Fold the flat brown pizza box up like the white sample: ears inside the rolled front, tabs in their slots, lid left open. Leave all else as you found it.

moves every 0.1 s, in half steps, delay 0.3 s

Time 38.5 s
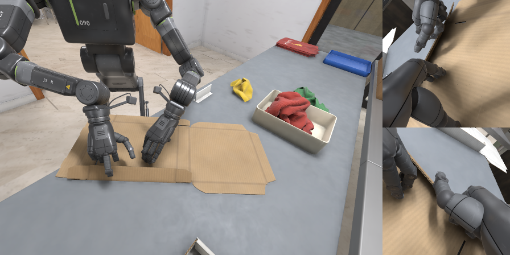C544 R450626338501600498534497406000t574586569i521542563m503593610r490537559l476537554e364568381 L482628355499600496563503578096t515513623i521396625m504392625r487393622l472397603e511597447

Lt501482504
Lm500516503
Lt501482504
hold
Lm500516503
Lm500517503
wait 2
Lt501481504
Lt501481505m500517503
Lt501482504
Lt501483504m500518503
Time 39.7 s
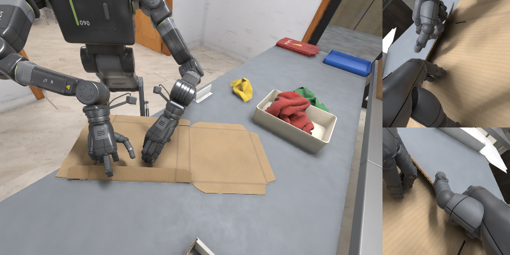C544 R450626338501600498534497406000t574586569i521542563m503593610r490537559l476537554e364568381 L482628355499600496563503578096t515513623i521396625m504393625r487393622l472397603e511597447

hold
hold
Lt501484504
hold
hold
Lm500518503
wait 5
Lm500518502
hold
Lt501483504
hold
Lm500518502
hold
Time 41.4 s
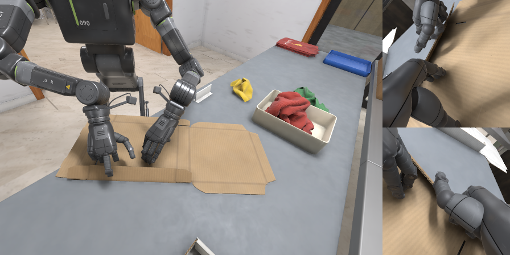C544 R450626338501600498534497406000t574586569i521542563m503593610r490537559l476537554e364568381 L482627355499600496563504578096t515513623i521396625m504393625r487393622l472397603e511597447

hold
hold
Lt501482504
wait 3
R501504496
R500490481 Lm500519502
R500484460
R500482446 Lt501482504
R500470446
R498456461e510468491
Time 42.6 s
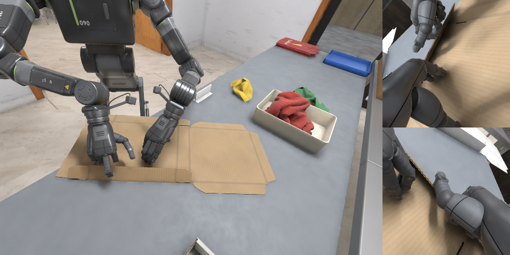C544 R450625336501600499535499406000t574586569i521542563m504589611r490537559l476537554e365567381 L482627355499600496563504578096t515513623i521396625m504393625r487393622l472397603e511597447

R491448497498498499500e477470486
R478454536495494497500e445480485
R466468573491488497500
R458480594488484495500
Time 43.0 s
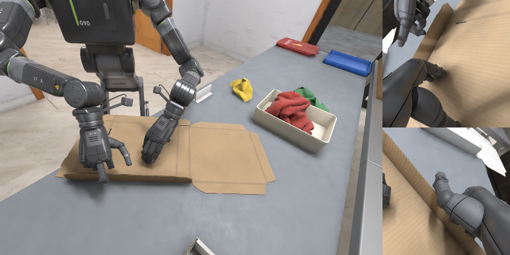C544 R450619327501600500535500406000t574586569i521542563m505584611r490537559l476537554e368563380 L482627355499600496563504578096t515513623i521396625m504393625r487393622l472397603e511597447

R457492607488482495500 Lt500483504
R466496613490482495500
R485502615490486495500e459522510
R504508616488494493500e493526511 Lm500519503
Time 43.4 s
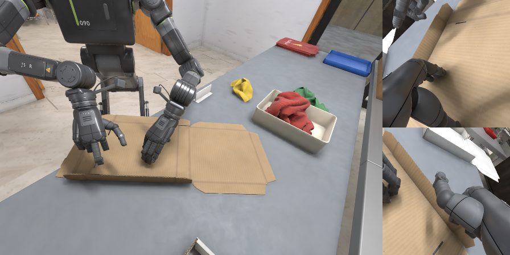C544 R444612339503600494541493409000t574586569i521542563m505584611r490537559l476537554e354561378 L482627355499600496563504578096t515513623i521396625m504393625r487393622l472397603e511597447

R524514614488498493500e526536511 Lt501484504e489510504
R536520612490502495500e550544514
R543522608490502495500e568548517 Lt501484504
R544522604490502495500e576548523
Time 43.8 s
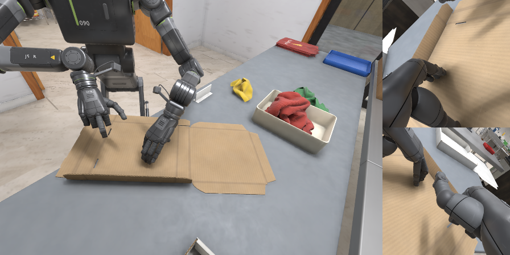C544 R440611361509599486549483414000t574586569i521542563m505584611r490537559l476537554e345566379 L481627355499600496563504578096t515513623i521396625m504394625r487393622l472397603e511597447

R544522604490502495500e580548530
R543520600490502495500e581544534 Lm501519502
R528512563
R511506524
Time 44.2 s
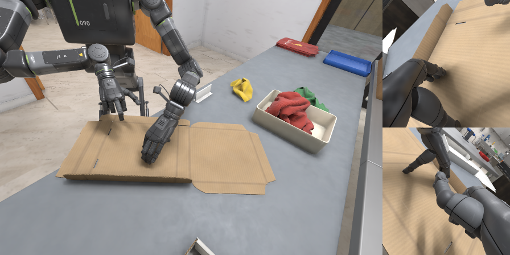C544 R447615383513597478547474416000t574586569i521542563m505584611r490537559l476537554e356575383 L482627355499600496563504578096t515512623i521396625m503394625r487393622l472397603e510597447

hold
hold
hold
Lt501485504m500516503
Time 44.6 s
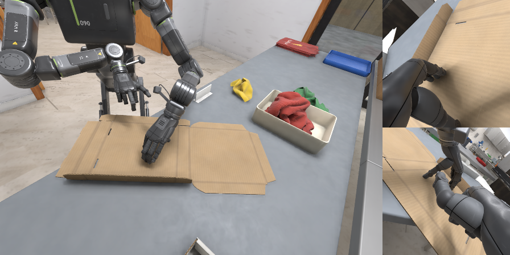C544 R453617397515595473545469416000t574586569i521542563m505584611r490537559l476537554e368581388 L482627355499600496563504578096t515512623i521396625m504394625r487393622l472397603e510597447

Lm500515503
R502502493 Lm500514503
R501504491 Lm500513502
R501504491 Lt501486503m500512502
Lt501487503
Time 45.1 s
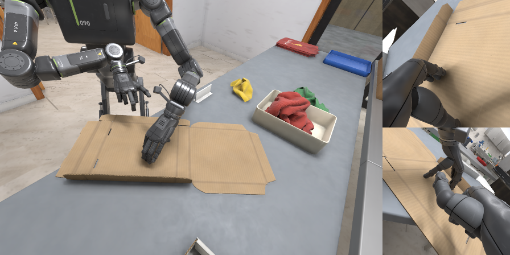C544 R453617397515595473546469416000t574586569i521542563m505584611r490537559l476537554e368581388 L482627355499600496563504578096t515511623i521396625m504397626r487393622l472397603e510597447

Lm499511502
Lt501487503
Lm499510502
Lm499509502
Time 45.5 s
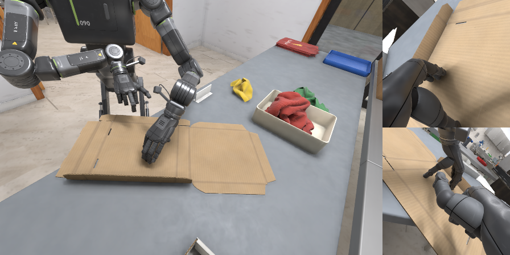C544 R453618397515595473546469416000t574586569i521542563m505584611r490537559l476537554e367581388 L482627355499600496563504578096t515512623i521396625m504397626r487393622l472397603e510597447

hold
Lm499508502
Lm499507502
Rt504496503i499497507m500501501 Lt502488503m499507503
Rt511476519i499495531m500504505r500498508l500499502 Lm499506503
Rt504451538i500519556m500508508r500502535l501495518
Rt477431548i502553554m500514511r498530558l499512545 Lm499505502
Rt438426537i501563530m500514509r497567552l495549551
Rt439448518i500544505m500509505r498566527l496570528 Lt502489503m499504502
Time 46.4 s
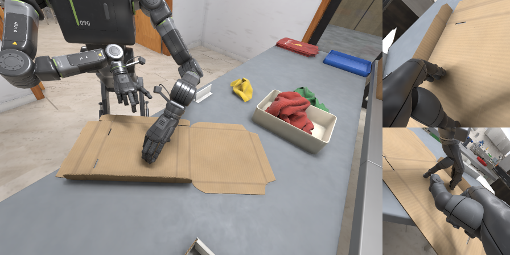C544 R453618397515595473546469416000t582574580i520535584m504587614r490536564l476536556e367581388 L482627355499600496563504578096t515511623i521396625m504396626r487393622l472397603e510597447

Rt461471502i499520496m500507502l499552504
Rt488489497i500509497r500515498l500521495 Lm499503502
Rt493496499r500505499l501507497 Lt502490503
Rl500504498 Lm499502502
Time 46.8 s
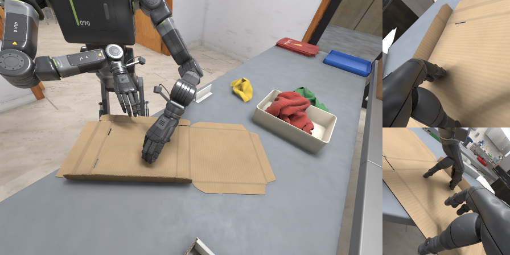C544 R453618397515595473546469416091t525494625i521598627m504602625r487598623l472589608e367581388 L482627355499600496563504578096t515511623i521396625m504396626r487393622l472397603e510597447

Ri500504499l500504498
Lt502491502m499501501
hold
Rl499501499 Lm499501501
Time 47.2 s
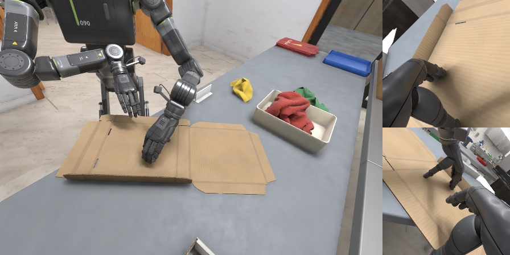C544 R453618397515595473546469416096t516488623i521603625m504606625r487606621l473602603e367581388 L482627355499600496563504578096t515511623i521396625m504396626r487393622l472397603e510597447

Lt502492502m499500501
Rl500501500
Rl500501500
Lm499499502
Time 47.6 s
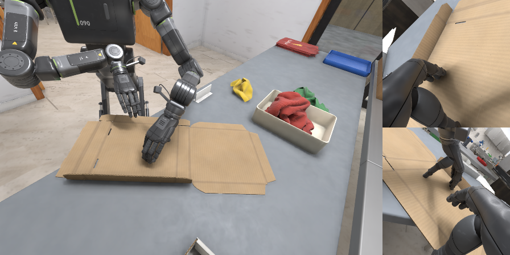C544 R453618397515595473546469416096t515488623i521606624m504606625r487607621l472603602e367581388 L482627355499600496563503578096t515511623i521396625m504396625r487393622l472397603e510597447

hold
Lt501492502
Lm498498502
hold
hold
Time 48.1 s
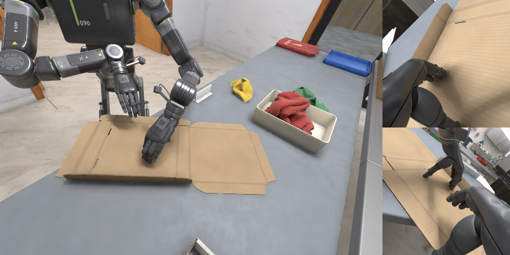C544 R453618397515595473546469416096t515488623i521606624m504606625r487607621l472604602e367581388 L482627355499600496563503578096t515511623i521396625m504395625r487393622l472397603e510597447

Lm498497501
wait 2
Lm498496500
Lt502493501
Lt502494501
Lm498495500
Lm498495501
Lt502495501
hold
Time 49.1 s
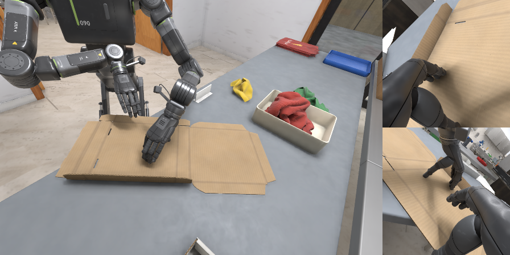C544 R453618397515595473546469416096t515488623i521606624m504606625r487607621l472604602e367581388 L482627355499600497563503578096t515511623i521396625m504395625r487393622l472397603e510597447

hold
Lt501496501
Lt501497500m498495500
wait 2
Lt502497500
Lm497494501
hold
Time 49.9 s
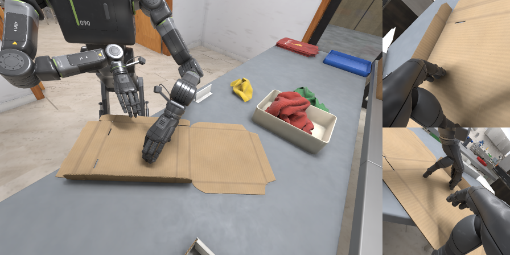C544 R453618397515595473546469416096t515488623i521606624m504606625r487607621l472604602e367581388 L482627355500600497563503578096t515511623i521396625m504394625r487393622l472397603e510597447

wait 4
Lm497493500
hold
hold
hold
Lm497493499
hold
hold
Lm498495500
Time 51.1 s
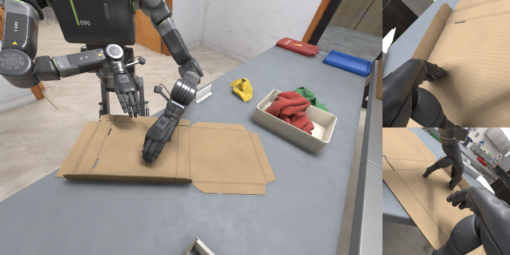C544 R453618397515595473546469416096t515488623i521606624m504606625r487607621l472604602e367581388 L482627355499600497563503578096t515511622i521396625m504394626r487393622l472397603e510597447

hold
Lm499496501
hold
Lm499497501
hold
hold
Lm499498501
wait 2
Lm499499501
hold
Lt501497501
Lm499500501
hold
Lt501496501
hold
Lm500500502
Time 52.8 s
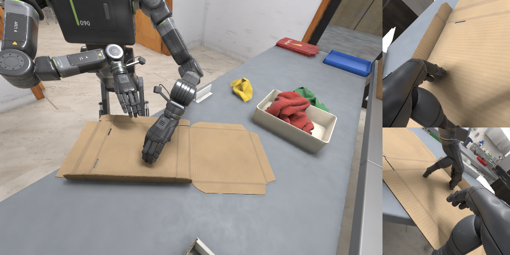C544 R453618397515595473546469416096t515488623i521606624m504606625r487607621l472604602e367581388 L482627355500600497563503578096t515512622i521396625m504393625r487393622l472397603e510597447

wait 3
R499502496t500503501i500497501m500499500r500499500
R499510496498500499500t500511501i500491501m500494500r500493500l500496502 Lm499501502
R498518499495500497500t500516501i500486501m500488500r500488500l500492504
R498522499493500496500t500514501i500487500m500488500r500488500l500492504
R499524496493500496500t500512500i500489500m500488500r500488500
R499530496492500494500t500506500i500495500m500488500r500488500l501494503
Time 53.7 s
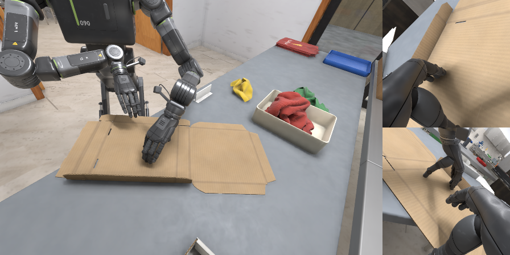C544 R453619397515595472545468417091t515495624i521599626m504602625r488602621l472602604e367581388 L482627355499600497563503578096t515512622i521396625m504393625r487393622l472397603e510597447

R497536497490500495500t500505500i500495500m500495500r500495500l501490503e497512509
R497536490490500495500t500503500i500496500m500495500r500495500l500491502e496510507 Lm500502501
R499532482490500495500t500508500i500496500m500499500r500498500l500494501e495506504
R497520470t500501500i500498500m500498500 Lt500496501
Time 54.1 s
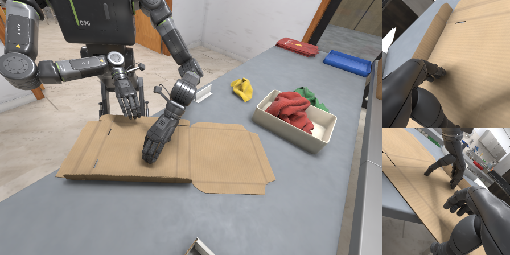C544 R453624397519592467544462419063t515508624i521587625m504586625r488586621l472594608e367584390 L482627355499600497563503578096t515512622i521396625m504393626r487393622l472397603e510597447

R498508465t500507500i500496500m500498500
R499500471t500497500i501500500
Ri500501500
hold
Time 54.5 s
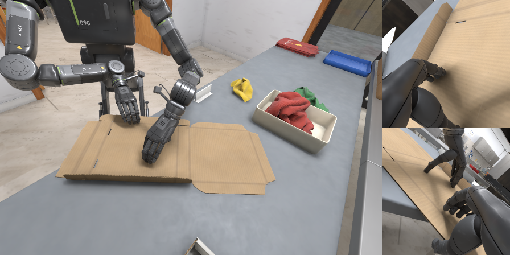C544 R453629393521590462543456421056t515513624i521583625m504584625r488584621l472585609e365585390 L482627355499600497563503578096t515512622i521396625m504393625r487393622l472397603e510597447

Lm500503502
hold
Rt498503500
hold
Rt498504500
hold
R499494496
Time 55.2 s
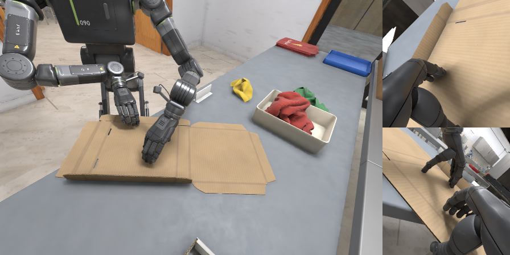C544 R453629391521590462543456421059t516508624i521583625m504583625r488584621l472585609e364584390 L482627355499600497562503578096t515512622i521396625m504393625r487393622l472397603e510597447

R500484494t497505500
R500472492
R499466490t497506500 Lt501496500m500504502
R500464487e500480487
R501464483t497508500e500478485
R502464479t498511499e498478486
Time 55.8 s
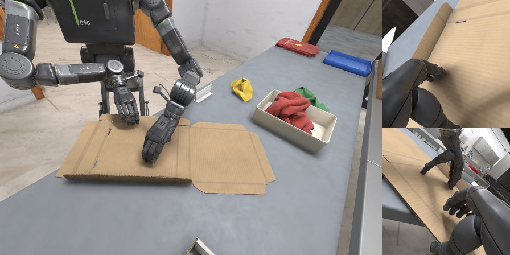C544 R453627391521590462543456421060t516508624i521583625m504583625r488584621l472585609e364584389 L482627355499600497562503578096t515512622i521396625m504393625r487393622l472397603e510597447

R501466475t498512499e496480487
R501470470t499513499e494480487 Lm500506502
R500474466t499513499e492480488
R502478464t499514499e490480488
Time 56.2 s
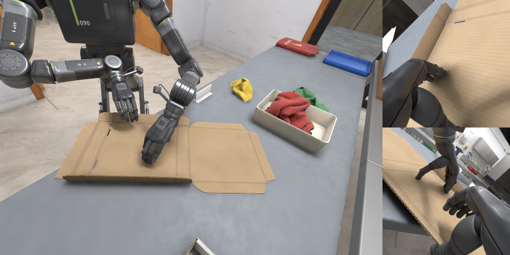C544 R453622389521590462543456421063t514505624i521583625m504583625r488584621l472585609e364581387 L482627355500600497562503578096t516512622i521396625m504392625r487393622l472397603e510597447

R501484462 Lt500497501m501507502
R502488460t499517499
R502496458t499518499 Lm502508502
R502504460t499519499
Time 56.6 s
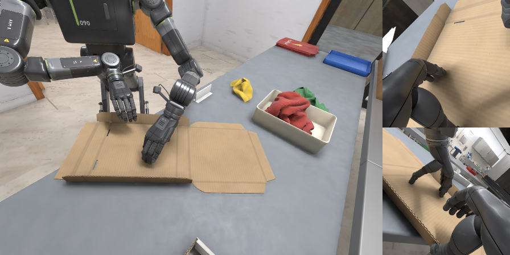C544 R453618384521590462543457421063t515505624i521583625m504583625r488584621l472585609e362577385 L482627355500600497562503578096t516511622i521396625m503392625r487393622l472397603e510597447

R502512464t499520499 Lt500497501m502508503
R500516473t499520499 Lm503509503
Rt500520499
Rt500520499 Lm503510502
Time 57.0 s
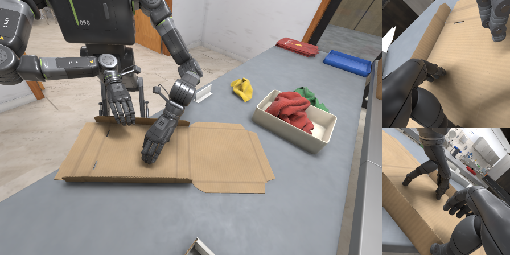C544 R453617379521590462543457421062t515506624i521583625m504583625r488584621l472585609e360576384 L482627355500600497562502578096t516511622i521396625m503392625r487393622l472397603e510597447

hold
hold
Rt500514499 Lm503510502
Rt500512499 Lm503511502
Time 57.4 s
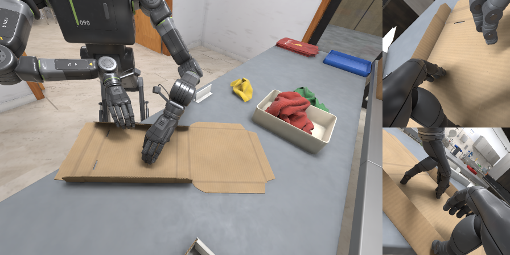C544 R453619377521590463543457421055t515513624i521583625m504583625r488584621l472585609e359576384 L482627355500600497562503578096t516511622i521396625m503392625r487393622l472397603e510597447

Rt500511499
Rt500509499 Lm504511502
Rt499508499 Lt499497500
Rt499507499 Lm504512502
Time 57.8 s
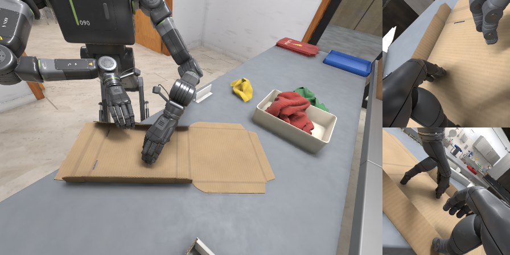C544 R453618377521590463543457421052t515516625i521583625m504583625r488584621l472585609e359576384 L482627354500600497562503578096t516511622i521396625m503392625r487393622l472397603e510597447

Rt499505499
Rt499504499
Rt499502499 Lm503513503
Rt499501500
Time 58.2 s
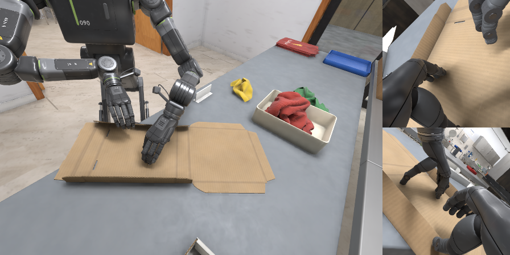C544 R453618376521590463543457421051t515517624i521583625m504583625r488584621l472585609e359576384 L482627354500600497562503579096t516511622i521396625m504392625r487393622l472397603e510597447

Rt499501500 Lm503514503
R500508492t499500500
Rt499499500
Rt499498501
Rt498498501 Lm504515503
Rt498497501
Rt498496500
Lt498496501m503516502
Rt498495500
Rt498495500 Lm503516502
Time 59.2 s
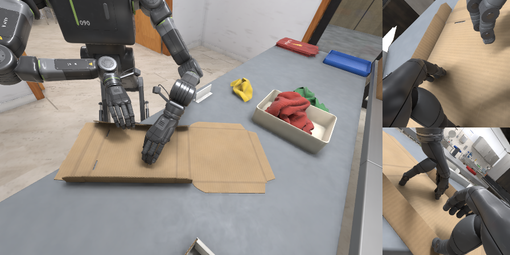C544 R454618376521590462543457421053t515514624i521583625m504583625r488584621l472585609e359576384 L482627354500600497562503579096t516512622i521396625m504392625r487393622l472397603e510597447

Rt498494500 Lt498496501
hold
Rt498495501
Lm501509503
Lm501506503
Lm500505503
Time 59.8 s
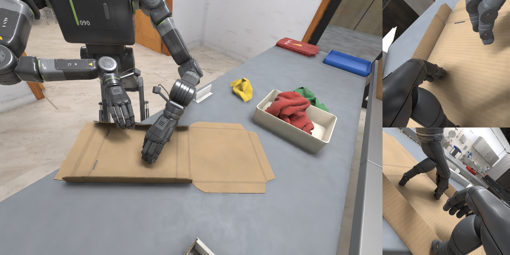C544 R454618376521590462543457421057t515511624i521583625m504583625r488584621l472585609e359576384 L482627354499600497562503578096t516511622i521396625m506398625r487393622l472397603e510597447

Lm500504502
Rt498499499 Lt498497500m500503502
Rt498500499 Lm500502502
Lm499501502
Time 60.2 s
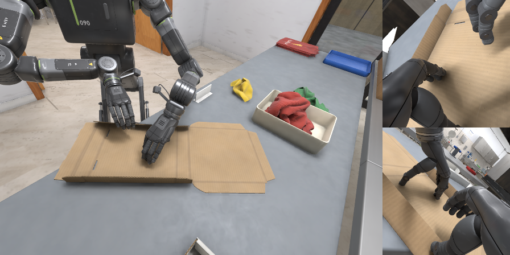C544 R454618376521590462543457421059t515509625i521583625m504583625r488584621l472585609e359576384 L482627355499600496562504578096t516511622i521396625m506399626r487393622l472397603e510597447

Rt499502500 Lm499500502
Rt499503500 Lm499499502
Rt499504500 Lm499498502
Rt499505500 Lm499497501
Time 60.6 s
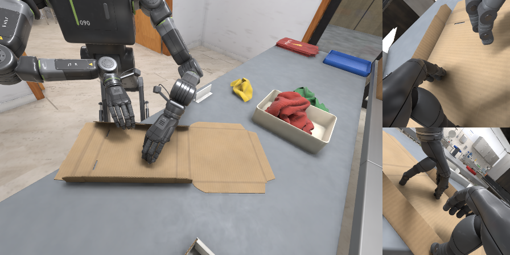C544 R454618376521590462543457421061t515507624i521583625m504583625r488584621l472585609e359576384 L482627355499600496562504578096t515511622i521396625m505399626r487393622l472397603e510597447

Lm499496501
Rt499506500 Lm499495501
Lm499494501
Rt499507500 Lm498493501
Lm498493500
Rt499508500 Lm498492500
Lm498491500
Lm498490500
R496506487t500509501
R493506483498496499500 Lt500499500m498489499
R495506483 Lm498489499
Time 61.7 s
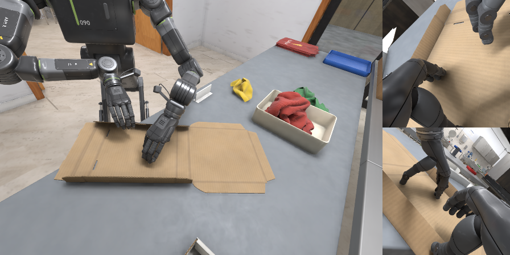C544 R453618376521590462543457421059t515508624i521583625m504583625r488584621l472585609e359576384 L482627355499600496562503578096t515509622i521396625m504397626r487393622l472397603e510597447

Rt498509500e494492495
R499506490t497509499 Lt501499501
Lm500497500
Rt497510499 Lm501500500
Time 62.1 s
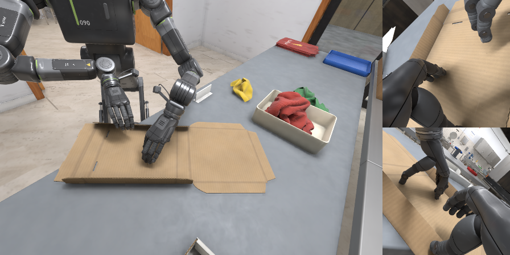C544 R453618375522590463544457422059t517509625i521583625m504583625r488584621l472585609e358575384 L482627355500600497562502578096t514509622i521396625m503390625r487393622l472397603e510597447

R499506490498500501500t496510499 Lm501502501
Li500498499m502503501
Lt502499500i500497499m502505501
Rt495510499 Lm502506502
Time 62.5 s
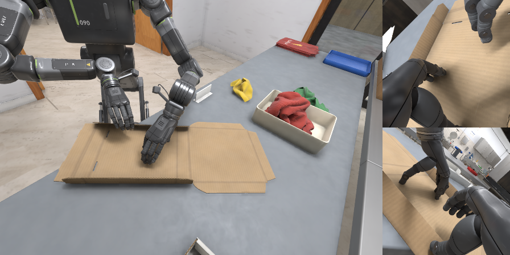C544 R453618375522590463544457421059t517509625i521583625m504583625r488584621l472585609e358574383 L482627355500600498562501578096t514509622i521396625m502387624r487393622l472397603e510597446

Rt495511499 Lm502507502
Li500498499m502509502
Rt494511499 Lt502499501m502510503
Rt494511498 Li500501500m502511503
Rt494512498 Lt503498501i500499500m502512503
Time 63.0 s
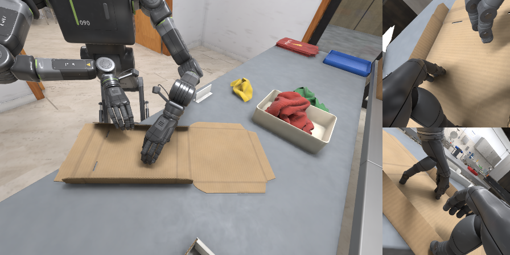C544 R453618375522590463544457421058t517509625i521583625m504583625r488584621l472585609e358574383 L482628355500600498562501578096t515510622i521394624m503387624r487393622l472397603e510597446

Lm503513503
Rt494511499 Li500497499m503514503
Rt494510499 Li500497499m503515503
Lm502516502
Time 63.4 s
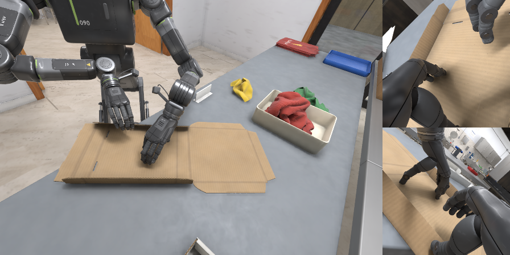C544 R453618375522590463544457421057t516511624i521583625m504583625r488584621l472585609e358574383 L482628354500600498562502578096t515511622i521397625m503388624r487393622l472397603e510597446

Li500499500m502516502
Li500501500
Rt495509500 Lm502515502
Lt503498500m501515503
hold
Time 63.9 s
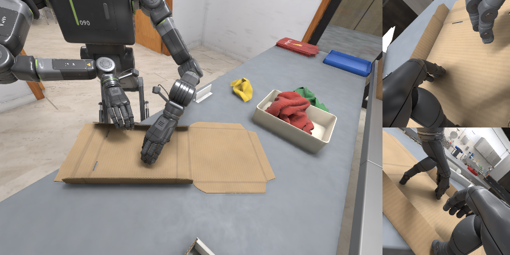C544 R453618375522590463544457421056t515512624i521583625m504583625r488584621l472585609e358574383 L482627354500600498562502578096t515510622i521393624m504391624r487393622l472397603e510597446

hold
Lt504498501m501512503
Rt495508499
hold
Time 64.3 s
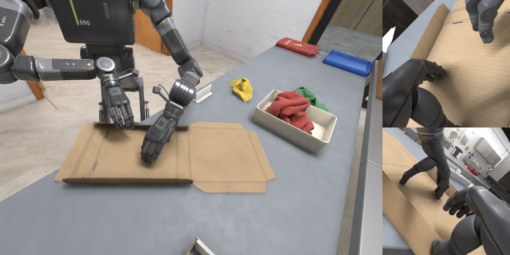C544 R453618375522590463544457421056t515512624i521583625m504583625r488584621l472585609e358574383 L482627354500600497562502578096t515510622i521394624m505395625r487393622l472397603e510597446

Lm501511503
hold
Rt495508499 Lm501510502
Rt495507499 Lm500510502
Lm500509502
hold
hold
Lm500508502
Rt495507500
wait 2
Lm501507502
hold
Rt496506499
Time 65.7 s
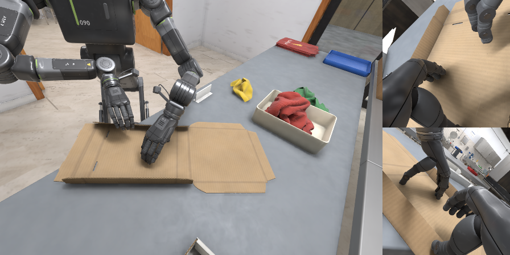C544 R453618375522590463544457421057t515511625i521583625m504583625r488584621l472585609e358574383 L482627354500600496563503578096t515510622i521394624m504395626r487393622l472397603e510597447

Lm500506502
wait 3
Lm500505501
hold
hold
R497498509
R496488528 Lm500505502
R498484542 Lm500504502
R498482542t497502500 Lt503498500
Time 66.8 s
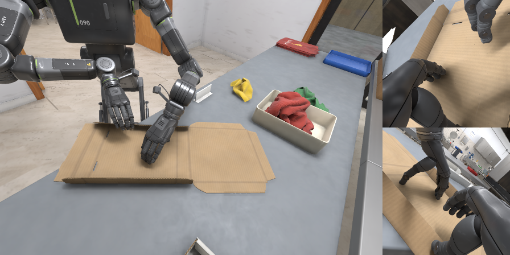C544 R453618375522590463544457421057t515511624i521583625m504583625r488584621l472585609e358574383 L482627354500600497563502578096t515510622i521394624m504395625r487393622l472397603e510597446

R496462522t499500500e508486493
R491442492500498500500t501498500e492466481
R476450457494488495500t503496501e445456477 Lm500504502
R458474431491478490500t504496500e399458483
